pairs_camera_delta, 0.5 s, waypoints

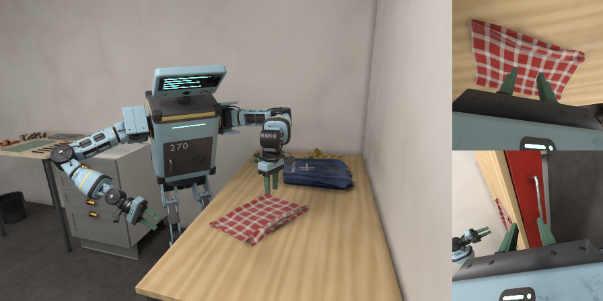R -295 304 1174, 86 50 -15, -41 82 39, 40. L 183 153 1136, 6 96 28, -71 23 -66, 40. Base. Camera 1448, -5 -96 -29

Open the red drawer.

R: position x=+41 y=+70 z=+9 rotation rx=-2.3 ry=+2.3 rz=-6.4 | L: position x=+0 y=+0 z=+0 | base forward=+0 left=+0 turn_left=+0.0
